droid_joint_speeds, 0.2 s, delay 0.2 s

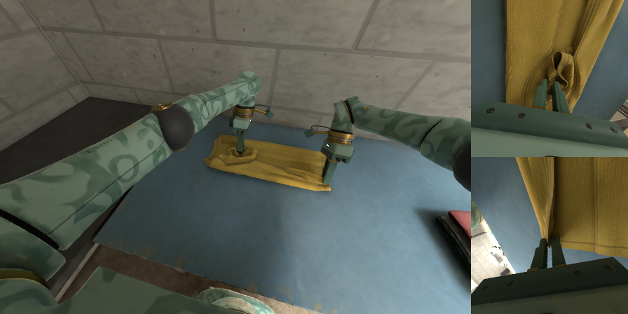R joints 98 17 -114 50 -101 121 -102, 530 -192 850, -54 1 -84, 84 -1 -54, 10. L joints 89 -1 -76 26 125 -126 -18, 598 106 855, -31 0 -95, -95 0 31, 12. Torso joints 266. Base. Camera 172 19 1297, 64 16 -76, 24 -97 0

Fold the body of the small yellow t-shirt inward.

[0.02, 0.01, 0.04, 0.03, -0.03, -0.10, 0.09, 0.81, 0.02, 0.04, -0.01, 0.11, -0.11, 0.12, -0.03, 0.79, 0.000, 0.000, 0.000, 0.00]
